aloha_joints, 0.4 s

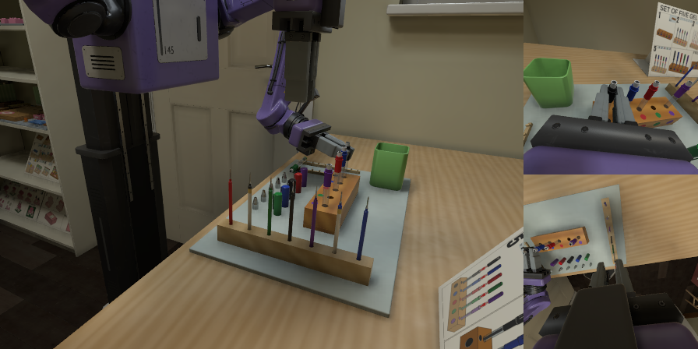R joints 130 53 55 103 -36 -101 74, 499 -262 272, 0 0 -100, -3 -100 0, 20. L joints 113 -10 24 114 -22 91 134, 527 17 106, 92 -29 -26, -30 -95 -1, 14. Torso joints 756. Base. Camera 630 -701 333, -36 86 -37, 92 39 2
[1.972, -0.167, 0.418, 1.994, -0.375, 1.595, 2.334, 0.15, 2.276, 0.919, 0.955, 1.792, -0.636, -1.766, 1.296, 0.21, 0.756, 0.000, 0.000, 0.000]

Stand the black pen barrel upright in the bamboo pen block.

[1.966, -0.172, 0.414, 1.989, -0.384, 1.609, 2.335, 0.31, 2.276, 0.919, 0.955, 1.792, -0.635, -1.766, 1.296, 0.21, 0.756, 0.000, 0.000, 0.000]
